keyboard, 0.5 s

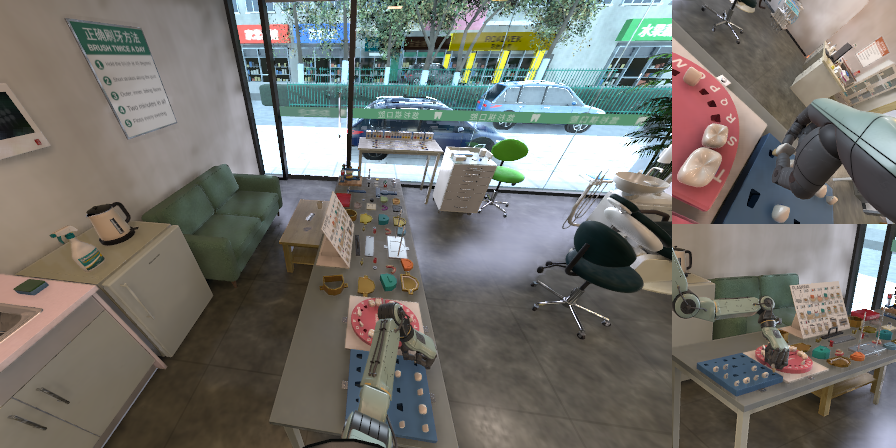R 297 909 391, -3 98 -20, 99 0 -13, 3, tips 22 39 129, 24 70 130, 8 53 80, -13 50 72. Base. Head 5 36. Camera 939, 0 59 81, 100 0 0

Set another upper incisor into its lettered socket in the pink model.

> a26 r20 w26 q28 j2 x3 thumb 1 1 -1 index 0 -2 -1 ring 0 1 -1
